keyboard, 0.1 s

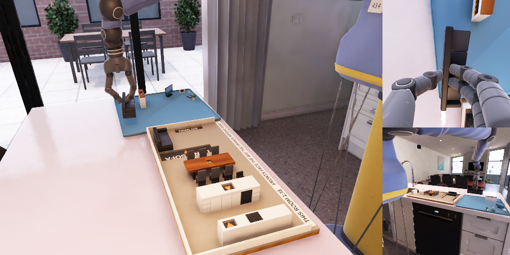R -299 401 1098, 3 100 1, 98 -3 21, 7, tips 0 -16 176, 15 14 178, -15 14 178. Base. Camera 515, -1 45 89, 100 3 0

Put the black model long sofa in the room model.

> d4 r20 s4 q4 x7
